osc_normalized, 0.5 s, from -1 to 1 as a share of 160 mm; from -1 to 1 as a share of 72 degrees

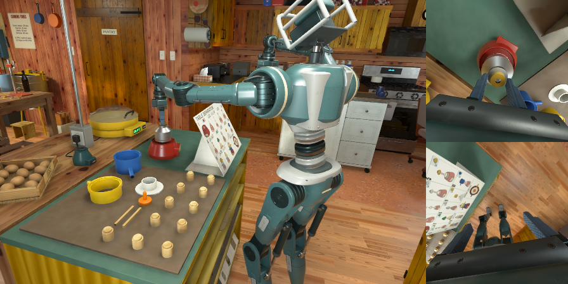R 395 -131 376, 0 0 -100, 0 -100 0, 110. L 599 383 185, -1 0 -100, -95 30 1, 40. Base. Camera -599 882 566, 77 -53 -36, -56 -83 3

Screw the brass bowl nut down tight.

[0.000, 0.000, 0.000, 0.000, 0.000, 0.000, -1.00, -0.007, 0.001, -0.002, 0.014, 0.005, 0.816, 0.28, 0.000, 0.000, 0.000]
